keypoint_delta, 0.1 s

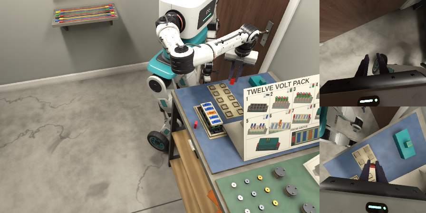R 360 687 806, 6 99 13, 93 -1 -37, 19. L 389 1303 1386, 0 100 0, 4 0 -100, 30. Base. Camera 1672, 0 74 67, 100 0 0

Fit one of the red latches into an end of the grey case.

R458499466506501490473501513 L500500500 B500500500
